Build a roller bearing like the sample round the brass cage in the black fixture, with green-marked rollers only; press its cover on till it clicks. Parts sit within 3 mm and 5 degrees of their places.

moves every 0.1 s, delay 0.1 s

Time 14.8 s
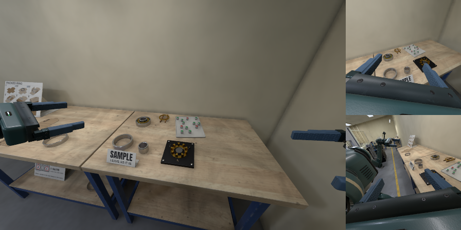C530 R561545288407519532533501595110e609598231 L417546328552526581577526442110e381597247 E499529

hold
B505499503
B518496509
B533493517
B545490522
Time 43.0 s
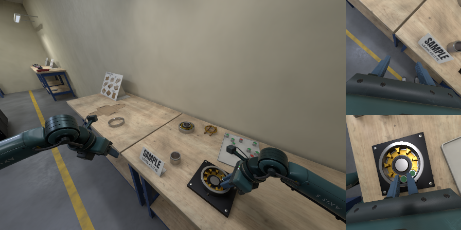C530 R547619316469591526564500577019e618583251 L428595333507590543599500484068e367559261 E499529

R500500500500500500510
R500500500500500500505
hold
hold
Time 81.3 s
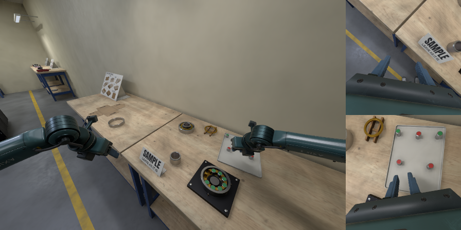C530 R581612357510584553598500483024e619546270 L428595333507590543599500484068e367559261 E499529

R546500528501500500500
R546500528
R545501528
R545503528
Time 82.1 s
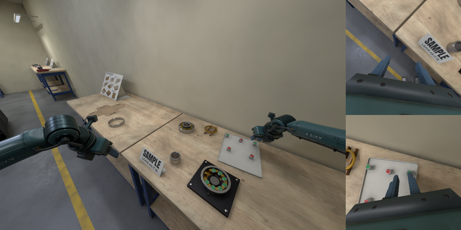C530 R617615378509584553598500483024e615549277 L428595333507590543599500484068e367559261 E499529

R504512502
hold
hold
hold
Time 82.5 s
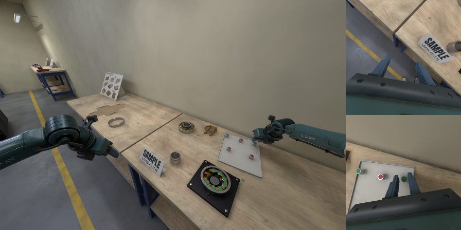C530 R620620380510584553598500483024e613552279 L428595333507590543599500484068e367559261 E499529

R500500500
R500503500500500500506
R500507500
R500511500
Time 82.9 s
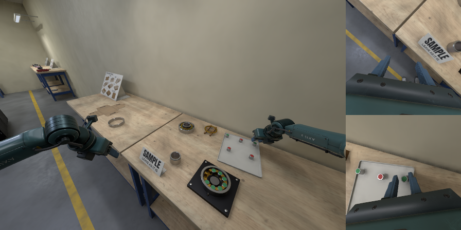C530 R620620380510584553598500483030e613552279 L428595333507590543599500484068e367559261 E499529

R500511500
R500507500
R500503500
R500501500
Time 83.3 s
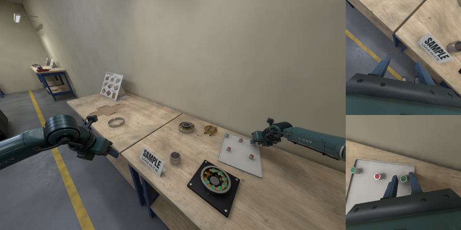C530 R620624380510584553598500483030e612554280 L428595333507590543599500484068e367559261 E499529

hold
hold
R500500500500500500485
hold
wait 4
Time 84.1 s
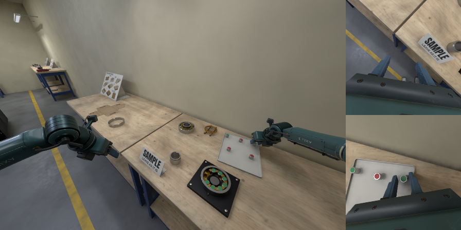C530 R620624380510584553598500483026e612554280 L428595333507590543599500484068e367559261 E499529

hold
hold
R500495500
R499486500
R493476496500498500500
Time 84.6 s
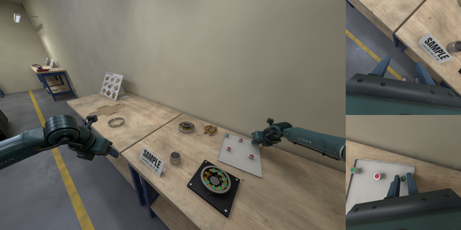C530 R620624380510584553598500483019e612553280 L428595333507590543599500484068e367559261 E499529

R484470489500495500500e512482486
R473473482500492500500
R463481476500491501500
R457491472500490501500
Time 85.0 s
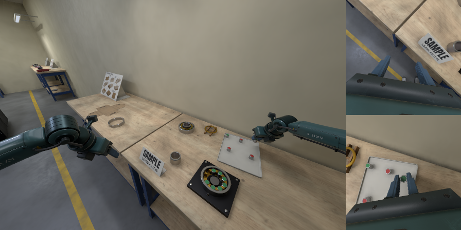C530 R612612375506584554600499491019e618547272 L428595333507590543599500484068e367559261 E499529

R456496472500489500500
R455499472500489500500
R454499471500489501500
R455500471499489501500
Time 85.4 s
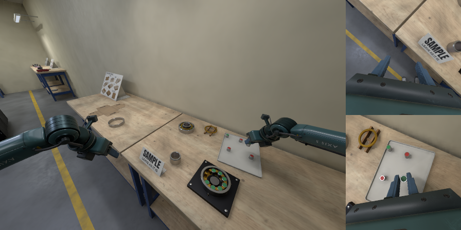C530 R595610365498584555600499504019e621546266 L428595333507590543599500484068e367559261 E499529

R456501471499488500500
R455501471500488500500e502497496 Le500501500
R455500471500488500500
R455499471500489500500
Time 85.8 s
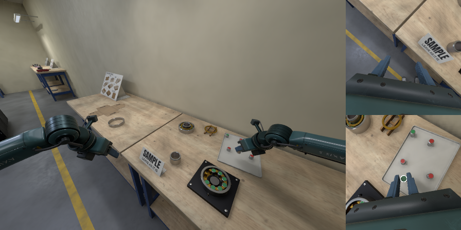C530 R574610351488584554597499523019e623545262 L428595333507590543599500484068e367559261 E499529

R455500471499489501500
R455501471499489501500
R455501471500489500500
R457501472500490500500
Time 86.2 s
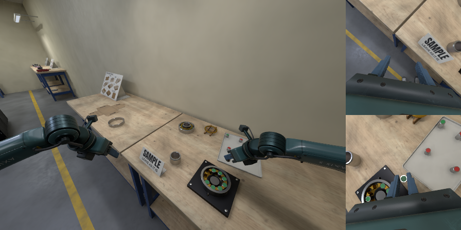C530 R557610340480584551593500536019e622546264 L428595333507590543599500484068e367559261 E499529

R459502473500491500500e492500517
R466504478500493500500e492498516
R477506485500495500500e493503511
R488506491e497503506
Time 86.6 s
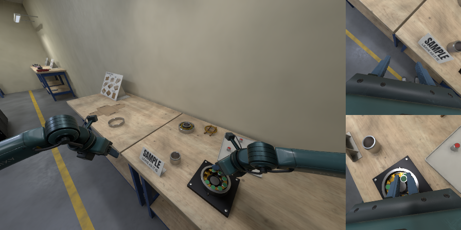C530 R539612329474584548587499549019e619547271 L428595333507590543599500484068e367559261 E499529

R496504496
hold
hold
R496501507
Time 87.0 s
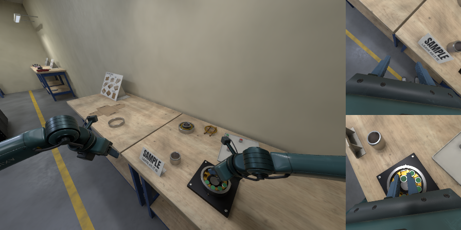C530 R537613327473584547587500550019e618548272 L428596333507590543599500484068e367560261 E499529

R493501512
R492504512
R495506508
R498508504
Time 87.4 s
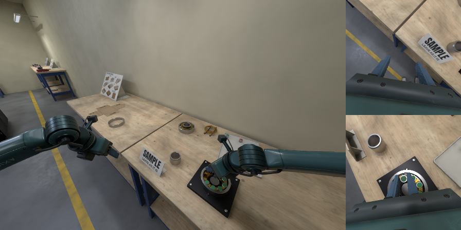C530 R535615331473584547587500550019e615548276 L428596333507590543599500484068e367560261 E499529

R500509501
R500509500
R500508500
R500505500
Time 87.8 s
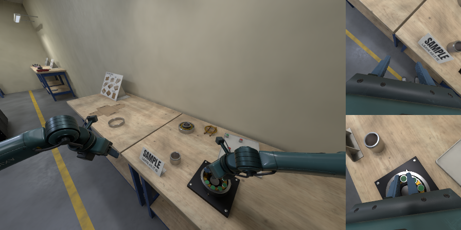C530 R534618332473584547587500550019e615550277 L428596333507590543599500484068e367560261 E499529

hold
hold
R500500500
R500500500500500500510
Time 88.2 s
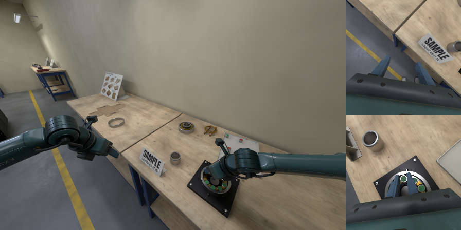C530 R534619332473584547587500550019e615550277 L428596333507590543599500484068e367560261 E499529

R500500500500500500505
hold
hold
R500499500
R501490502
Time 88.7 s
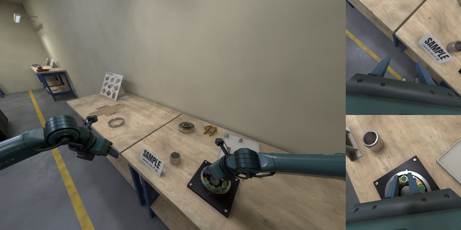C530 R534619332473584547587500550024e615551277 L428596333507590543599500484068e367560261 E499529

R505482506
R515482520500503500500
R526488535500506500500e503490497
R532493544500508500500e501492500
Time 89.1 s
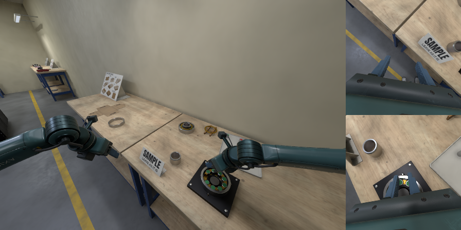C530 R539613338475584548588500547024e616548276 L428596333507590543599500484068e367560261 E499529

R534497546500508500500e499496502
R535499546501509500500e496498505 Le500501500
R535500546501510500500
R534500546501510500500
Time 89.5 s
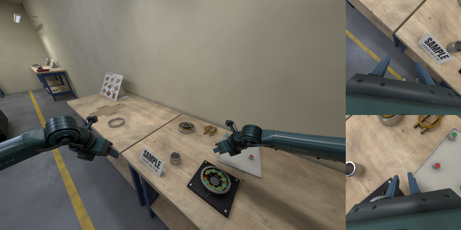C530 R553612357481584551593500536024e615546277 L428596333507590543599500484068e367559261 E499529

R535500546500510500500
R535500546500509500500
R534500546501509500500
R534501546501510500500
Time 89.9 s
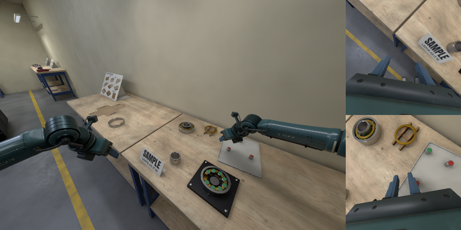C530 R570612379488583554598500521024e609547284 L428596333507590543599500484068e367560261 E499529

R535503546501510500500
R533508543501508499500
R529513539501507499500
R519518527501505500500
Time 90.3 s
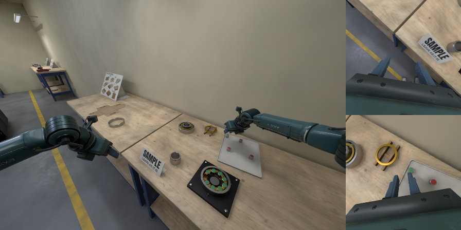C530 R583614395494583555599500510024e602551291 L428596333507590543599500484068e367560261 E499529

R510519514500504500500
R504513505
R501505501
hold
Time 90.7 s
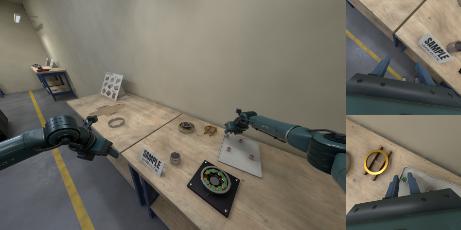C530 R587620400497583555600500505024e593557297 L428596333507590543599500484068e367560261 E499529

hold
R500505500501500500506
R500509499
R500512499500500500500
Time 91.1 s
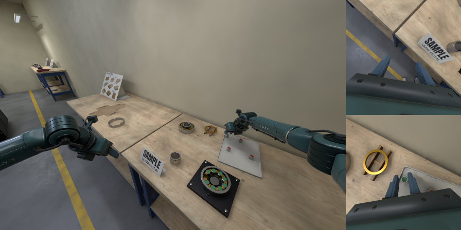C530 R587622400497583556600500505024e593557297 L428596333507590543599500484068e367560261 E499529

R500510500
R499505500
hold
R500500500
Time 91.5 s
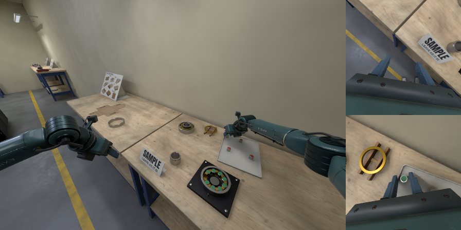C530 R587625400497583556600500505030e592559297 L428596333507590543599500484068e367560261 E499529

hold
hold
hold
R500500500500500500485
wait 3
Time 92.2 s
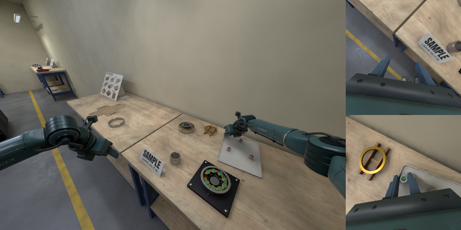C530 R587625400497583556600500505020e592559297 L428596333507590543599500484068e367560261 E499529

R500499500
R500491499
R499481498500498500500
R492473489500493500500
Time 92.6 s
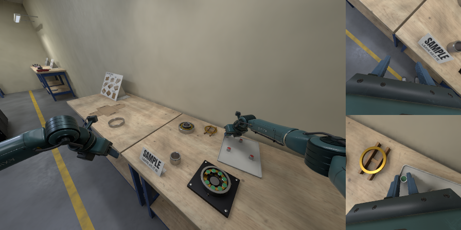C530 R587622400497583556600500506019e594557296 L428596333507590543599500484068e367560261 E499529

R485470478500488500500e528479483
R478476468500485500500e531478477
R473485461499483500500e529487475
R471493458499482500500e525494477
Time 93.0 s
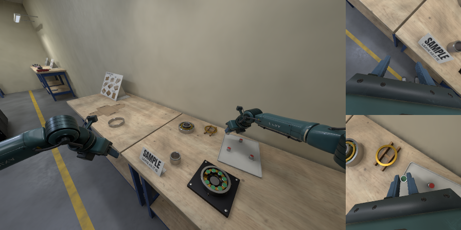C530 R581612392489583555598499520019e603550290 L428595333507590543599500484068e367560261 E499529

R472498459499482501500e521496478
R472499460500482501500e518497479
R472500460500481500500
R473501461499481500500
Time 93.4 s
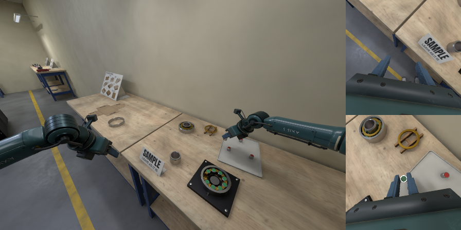C530 R569609375476583551590499544019e612547280 L428595333507590543599500484068e367559261 E499529

R474501462499482501500
R474501462499482501500
R474501461500482500500
R474500460500482500500
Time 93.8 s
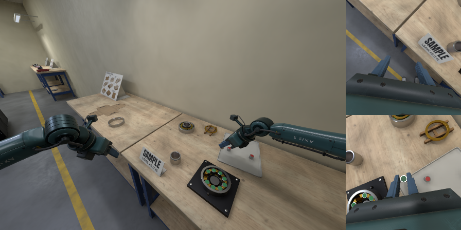C530 R558610359463583542575500566019e617548274 L428595333507590543599500484068e367559261 E499529

R474500460500482500500
R473500459499482500500
R472501457499482501500
R473501458499484501500e503498495
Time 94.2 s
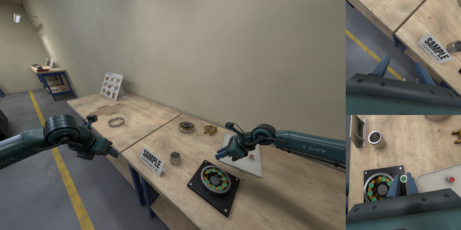C530 R545610340453583530552499585019e620549268 L428595333507590543599500484068e367559261 E499529

R475503461500485500500
R481505471500489500500
R488507481500493500500
R495505491
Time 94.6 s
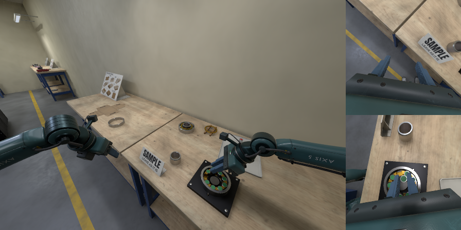C530 R536611326448583521537499593019e621549268 L428595333507590543599500484068e367560261 E499529

hold
R500500500
hold
R499500501
R493501503
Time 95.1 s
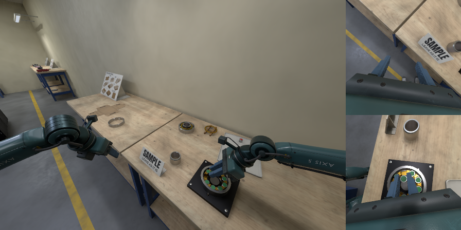C530 R535613324448583520534499594019e620549268 L428595333507590543599500484068e367559261 E499529

R487502505
R487504505
R491506504
R496508502
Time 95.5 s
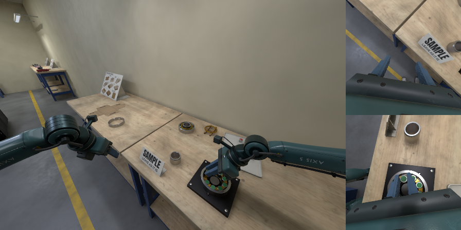C530 R531613326448583519534499594019e618550272 L428595333507590543599500484068e367559261 E499529

R498510500
R500510500
R500509501
R500505500
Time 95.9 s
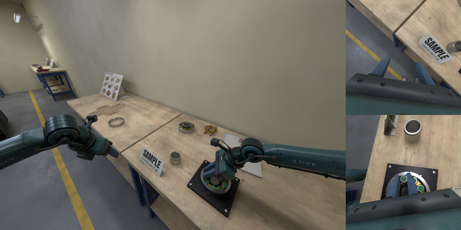C530 R529617326448583520534499594019e617551274 L428595333507590543599500484068e367560261 E499529

R500502500
hold
hold
R500500500500500500510
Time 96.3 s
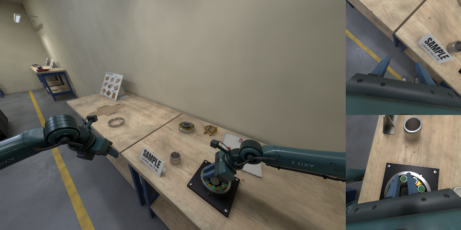C530 R529619326448583520534499594019e617552274 L428595333507590543599500484068e367560261 E499529

R500500500500500500505
hold
hold
R500498500
R500490501
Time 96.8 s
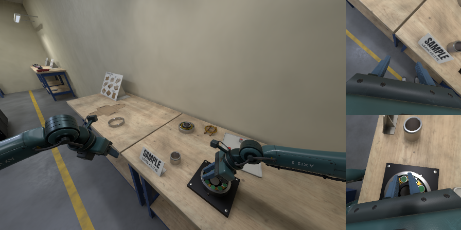C530 R529619326448583520534499594024e617552274 L428595333507590543599500484068e367560261 E499529

R498481502499502500500
R490478509499509499500
R482481516498515498500e486488521
R476487519498518498500
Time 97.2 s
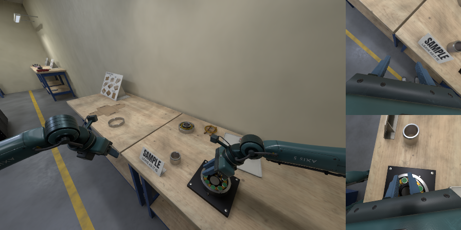C530 R527611329450583523542500591024e614548278 L428595333507590543599500484068e367559261 E499529

R476493520498518497500
R477497519498519497500
R478498519498519498500
R479499518498519498500
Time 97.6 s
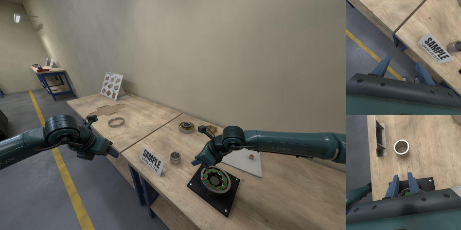C530 R517609337461586532565501576024e604547290 L428595333507590543599500484068e367560261 E499529

R479500518498518498500
R478501518498518498500
R478502518497519497500
R477503519497519497500
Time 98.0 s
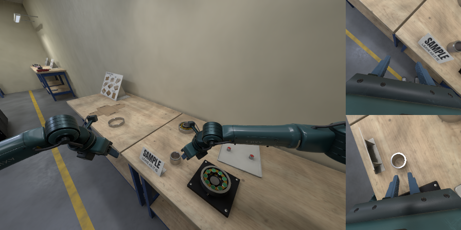C530 R509609344471588537581501559024e594547297 L428595333507590543599500484068e367560261 E499529

R476504519498518498500e460499519
R480508515499514498500
R487510510499510499500
R494508505500505499500
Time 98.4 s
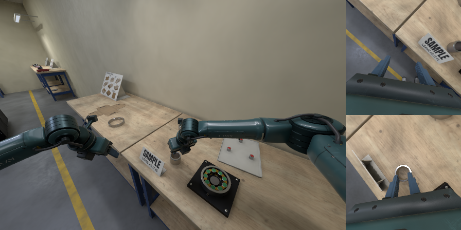C530 R499611351484590540593500537024e578547305 L428595333507590543599500484068e367560261 E499529

R498503502500502500500
hold
hold
R500500500500500500540
